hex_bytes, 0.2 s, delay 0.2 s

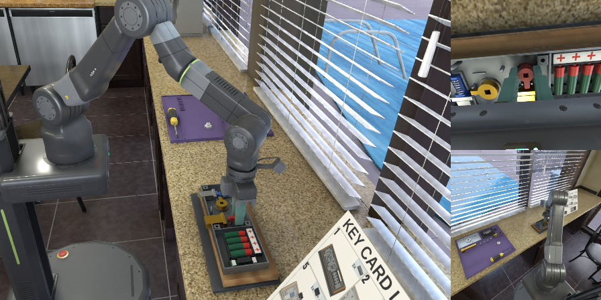R 61 619 731, 0 100 0, 22 0 -98, 20. Base. Camera 1544, 3 51 86, 100 -5 0

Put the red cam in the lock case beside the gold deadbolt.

7FB7FE8047F281381DB92800800800
